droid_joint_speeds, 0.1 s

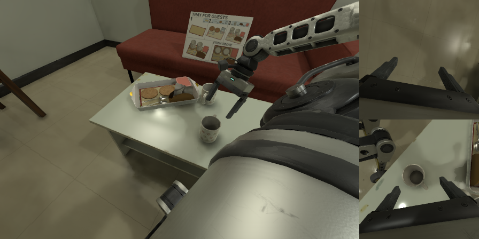R joints 37 116 -66 113 133 -56 -94, 263 -431 148, 12 44 -89, 97 -25 1, 102. L joints 39 96 -40 67 97 -75 -7, 350 685 208, 25 8 -97, 34 -94 1, 107. Torso joints 31. Base. Head -45 48. Camera 96 -56 500, 47 -47 -74, -71 -71 0

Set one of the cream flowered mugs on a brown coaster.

[0.02, 0.02, -0.07, 0.02, 0.03, 0.00, -0.10, 0.07, 0.00, 0.01, 0.00, 0.00, 0.01, 0.00, 0.00, 0.03, 0.000, 0.000, 0.000, 0.00, 0.00, 0.00]
